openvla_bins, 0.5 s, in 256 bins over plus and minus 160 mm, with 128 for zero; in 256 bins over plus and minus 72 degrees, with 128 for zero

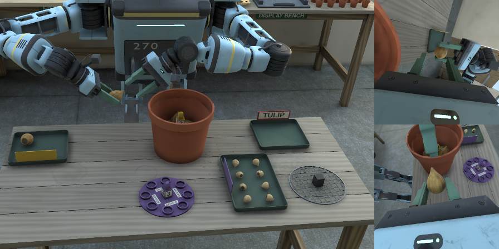R -238 -86 1494, 72 50 48, 22 50 -84, 41. L -169 -118 1484, -80 58 17, -57 -62 -54, 50. Base. Camera 1780, 5 -82 -58

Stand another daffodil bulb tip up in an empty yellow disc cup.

140 127 131 136 136 129 88 128 128 128 128 128 128 115 128 128 128
